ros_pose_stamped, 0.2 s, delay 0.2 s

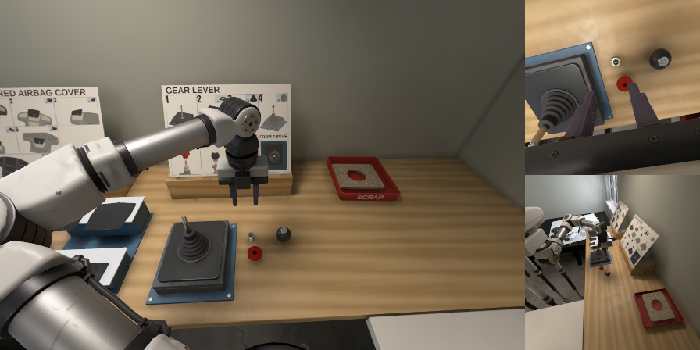R 633 115 174, 0 0 -100, 20 -98 0, 41. Base. Camera 255 13 576, 76 12 -63, 15 -99 0
pose: {position: {x: 0.6326, y: 0.1145, z: 0.1739}, orientation: {x: 0.995, y: 0.101, z: -0.002, w: 0.001}}
gripper: {position: 0.0411}
base: {forward: 0.0000, left: 0.0000, turn_left: 0.000}

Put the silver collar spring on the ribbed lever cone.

pose: {position: {x: 0.6368, y: 0.1071, z: 0.0816}, orientation: {x: 0.995, y: 0.101, z: 0.000, w: 0.003}}
base: {forward: 0.0001, left: 0.0000, turn_left: 0.000}
